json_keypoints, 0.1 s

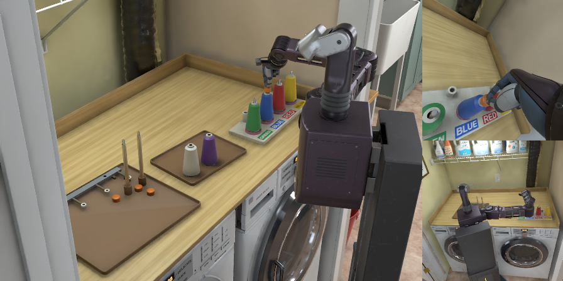R 259 -636 163, 1 0 -100, 37 -93 0, 0, tips 11 36 103, 15 42 104, 6 37 54, -8 34 49, -18 34 44. Base. Camera 107 1213 1054, 16 -84 -52, -98 -19 0
{"arm": {"points": [257.4, -635.9, 283.1, 254.9, -626.3, 163.0, 262.3, -644.9, 163.1], "thumb": [11.2, 35.6, 102.6], "index": [15.4, 42.2, 103.7], "middle": [5.5, 36.9, 54.2], "ring": [-8.0, 34.3, 48.9], "little": [-17.7, 33.9, 43.9]}, "base": [0.0, 0.0, 0.000]}

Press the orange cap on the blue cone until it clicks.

{"arm": {"points": [256.2, -637.4, 288.5, 253.5, -627.7, 168.5, 260.9, -646.3, 168.5], "thumb": [13.2, 39.6, 101.6], "index": [14.4, 39.2, 102.7], "middle": [5.5, 37.9, 52.2], "ring": [-8.0, 35.3, 47.5], "little": [-17.7, 34.8, 43.3]}, "base": [-0.1, 0.0, 0.000]}
